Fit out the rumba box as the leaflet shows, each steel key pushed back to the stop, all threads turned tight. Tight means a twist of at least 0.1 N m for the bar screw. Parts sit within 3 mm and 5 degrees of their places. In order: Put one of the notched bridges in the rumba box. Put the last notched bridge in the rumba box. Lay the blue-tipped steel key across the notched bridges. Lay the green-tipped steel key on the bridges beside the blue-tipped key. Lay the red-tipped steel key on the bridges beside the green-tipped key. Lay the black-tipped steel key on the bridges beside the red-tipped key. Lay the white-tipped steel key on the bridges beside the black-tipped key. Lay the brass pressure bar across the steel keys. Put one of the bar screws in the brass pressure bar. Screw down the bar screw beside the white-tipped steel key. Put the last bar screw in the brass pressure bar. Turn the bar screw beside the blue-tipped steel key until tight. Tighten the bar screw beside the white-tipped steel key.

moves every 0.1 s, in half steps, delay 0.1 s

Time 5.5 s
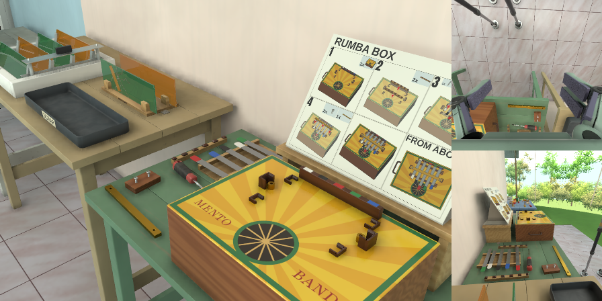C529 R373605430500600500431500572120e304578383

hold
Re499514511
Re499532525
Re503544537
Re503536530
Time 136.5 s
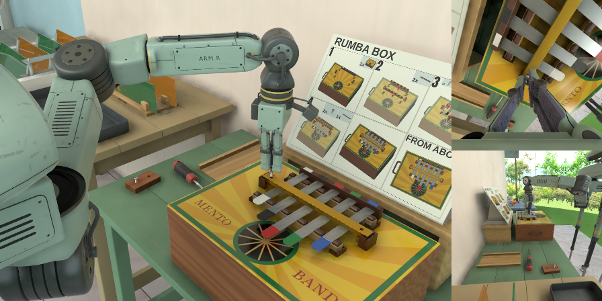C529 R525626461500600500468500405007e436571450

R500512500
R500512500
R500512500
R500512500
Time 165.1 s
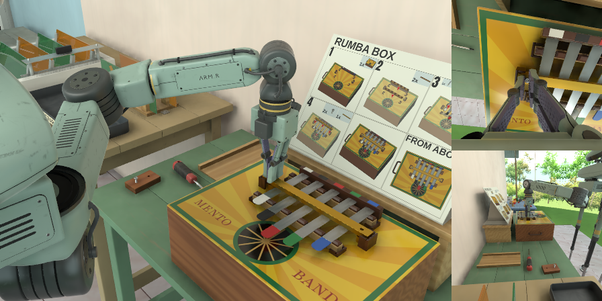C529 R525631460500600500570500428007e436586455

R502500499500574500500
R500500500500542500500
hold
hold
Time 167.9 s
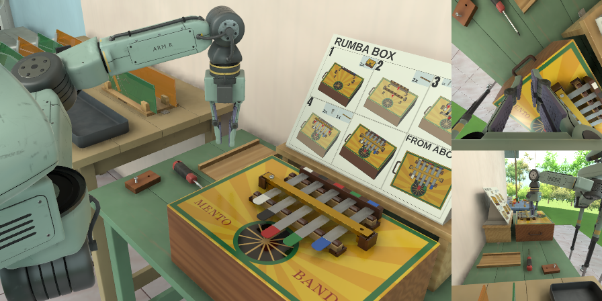C529 R498619479500600500600500506016e416577449

R462512526500436500500e474494489
R462512526500436500500e474494489
R461512524500436500500e476494489
R463514524501436502500e478494488
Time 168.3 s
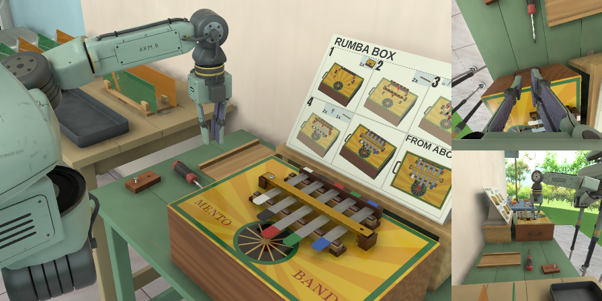C529 R490622484500600500586500551016e410576446

R466514525500438500500e480494489
R464516526500436500500e480494489
R463516524500436500500e480496489
R463514524500436500500e482494489
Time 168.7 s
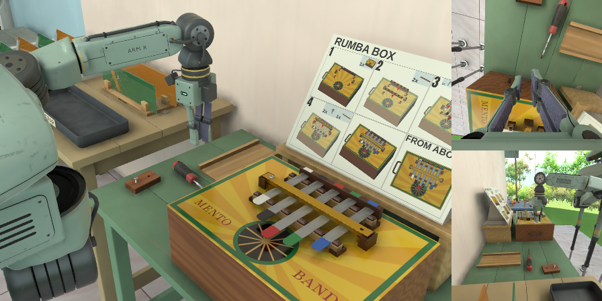C529 R482625490500600500553500585016e406575444

R463516524500436500500e482496489
R465516523500438500500e484496490
R463518524501438502500e482512497
R465518523501436502500e482526501
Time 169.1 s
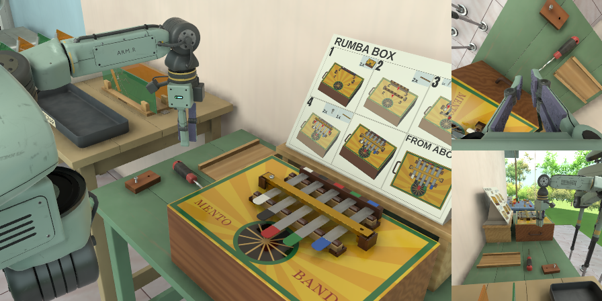C529 R474628495500600500509500600016e402574442

R465520523500436500500e483520499
R463520524500436500500e486506494
R465518521500436500500e488500493
R467520521500436500500e488500493
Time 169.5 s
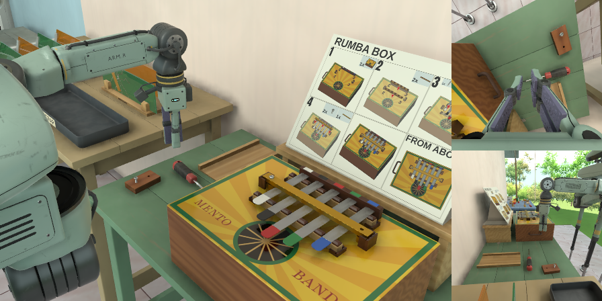C529 R467632499500600500463500593016e398577441

R465522523500436500500e488502493
R463522524500436500500e489500493
R465522521500436500500e492498494
R467522521501436502500
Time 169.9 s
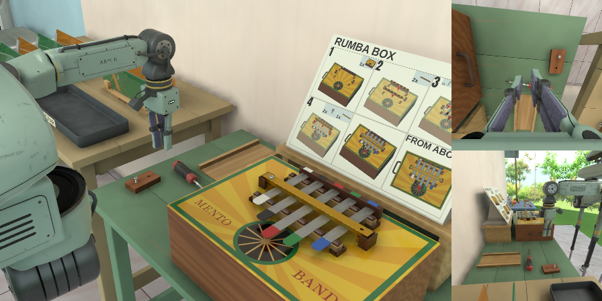C529 R459637504500600500424500565016e396578440

R467524521501438502500
R467524521500438500500
R465524521502436499500e493500496
R467526521502436499500e495500497
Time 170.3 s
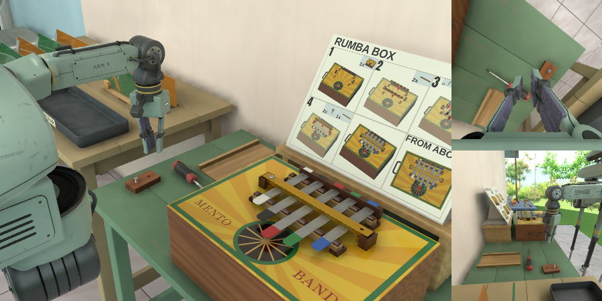C529 R452642509500600500403500523016e394579440

R468526520500436500500e496506499
R468528520500436500500e499506502
R468530520500436500500e499506502
R468534520500438500500e499508502
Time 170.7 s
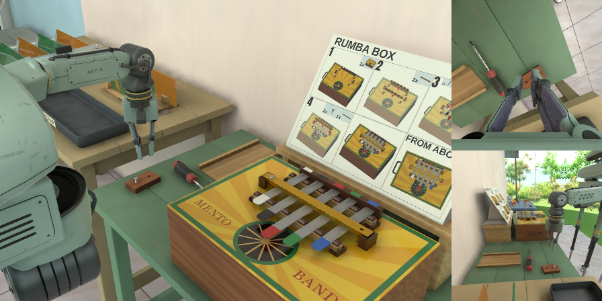C529 R445648513500600500403500476016e393579439

R465542523500440500500
R470538519500452500500
R484520509
R494504502502494501500
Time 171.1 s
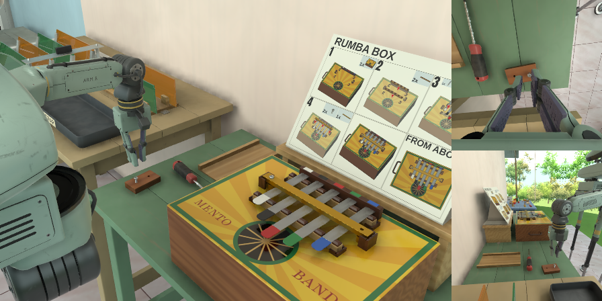C529 R439656517500600499419500441016e393582440

hold
hold
hold
R492526507500490500500
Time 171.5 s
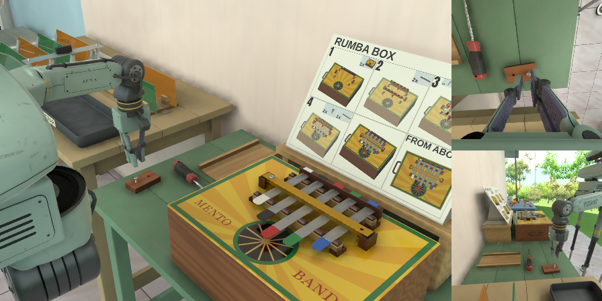C529 R438656517500600500419500441016e393582440

R483550512500482500500
R484556509498486501500
R495542504500494500500
R500524500
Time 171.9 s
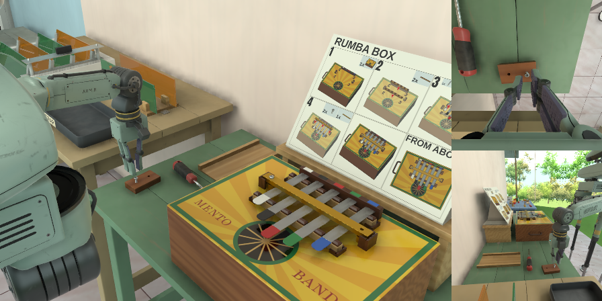C529 R436665519500600500425499434016e392587441

hold
hold
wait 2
R501510502e505498503
R501518502
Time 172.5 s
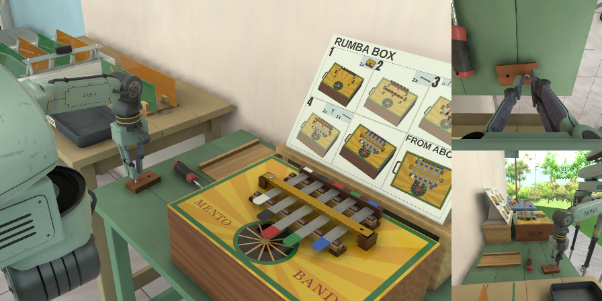C529 R436667519500600500425500434016e392589441

R500520500
R500516500
R500510500
hold
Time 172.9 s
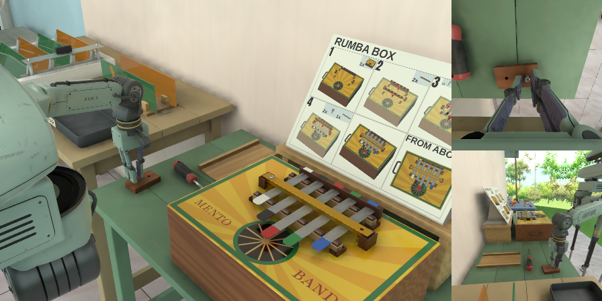C529 R436670519500600500425500434016e393590442

hold
R500500500
R500500500500500500484
hold
hold
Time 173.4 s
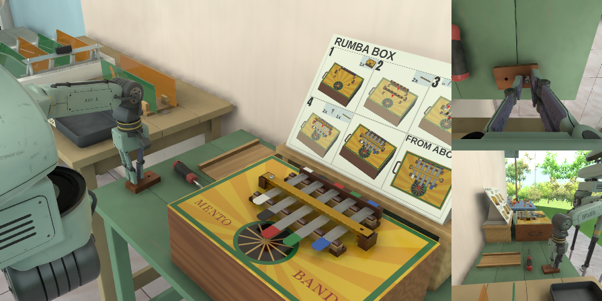C529 R436671519500600500425500434014e393590442

hold
hold
hold
hold
